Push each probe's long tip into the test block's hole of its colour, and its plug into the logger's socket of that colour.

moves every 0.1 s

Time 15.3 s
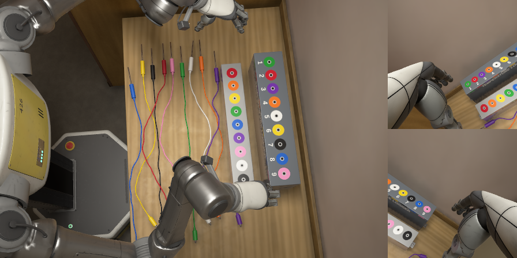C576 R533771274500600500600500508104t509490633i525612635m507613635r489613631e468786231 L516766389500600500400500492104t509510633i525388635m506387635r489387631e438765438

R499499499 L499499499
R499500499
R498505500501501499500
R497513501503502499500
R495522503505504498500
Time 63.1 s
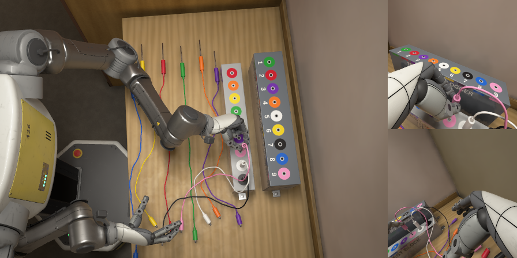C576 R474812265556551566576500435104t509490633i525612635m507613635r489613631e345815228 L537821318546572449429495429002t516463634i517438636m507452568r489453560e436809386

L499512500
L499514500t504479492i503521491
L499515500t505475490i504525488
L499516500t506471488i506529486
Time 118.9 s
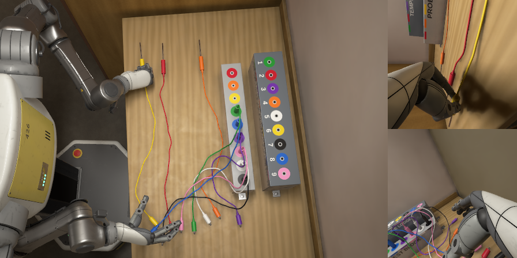C576 R474812265556551566576500435104t509490633i525612635m507613635r489613631e346816228 L451857396494570571400500492002t516462634i518437636m507453572r489455564e372798420

L512469495495498497500t501487496m500500497r500499497e507497505
L520466493490496495500t501487496m500500497e508499503
L524467491486495494500t501487496i502513496m500499497r500499499e509500502
L528468490483494492500t501486496r500499499e511502500
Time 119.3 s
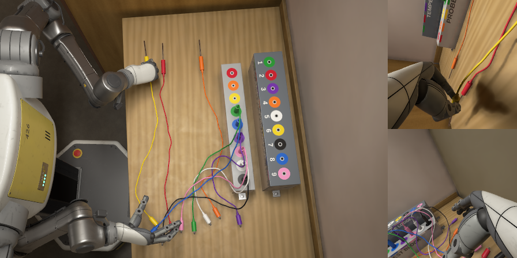C576 R474812265556551566576500435104t509490633i525612635m507613635r489613631e346816228 L458845393495579561401504487002t516463634i517437635m507452569r489454561e375797421

L529469490483493491500t501486496e512504498
L530471490483493491500t501486496e514506497
L531472490483494492500t501487496
L531473489482494492500t501487496
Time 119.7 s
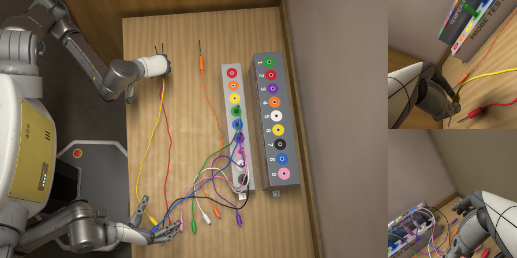C576 R474812265556551566576500435104t509490633i525612635m507613635r489613631e346816228 L469835389500591543403511477003t516463634i517437636m507451568r489454560e381799420

L531473489482494491500t501487496
L531475489483493491500t501487496
L532476489483493491500t501487496
L532476489483494491500t501487496e521509490
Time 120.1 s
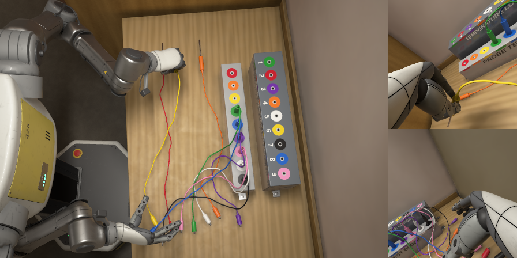C576 R474812265556551566576500435104t509490633i525612635m507613635r489613631e346816228 L484824383509598516408514463003t516463634i517437636m507451568r489454560e389803416

L532476489483494491500t502485495i503515494e521508490
L531477489482493492500t502482494i503518493e522509487
L531478489482493492500t501485495i502515495
L532479489483494491500t502482494i503517494
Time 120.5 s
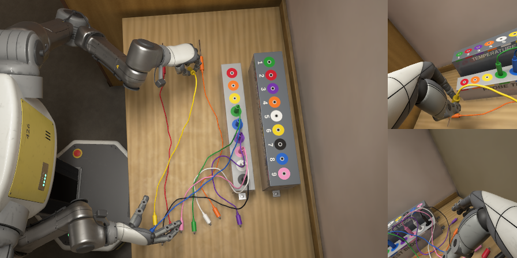C576 R474812265556551566576500435104t509490633i525612635m507613635r489613631e346816228 L498815378520598492414513451002t516463634i517437636m507451568r489454560e398807411

L533480488483494491500t502485495i503515495
L533480488483493491500t502482494i503518493
L533482488482493491500t502480493i502520492
L533483488482493491500t503477491i504523490e521509479
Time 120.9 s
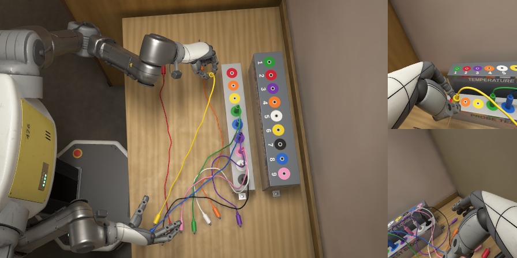C576 R474812265556551566576500435104t509490633i525612635m507613635r489613631e346816228 L513807372533590471420510441002t516463634i517437636m507451568r489454560e407811402

L533485487483493491500t503474490i505525489e521508478
L534489487483493492500t503471488i505527487
L533494487484494492500t503472488
L526504489487495493500t503472488
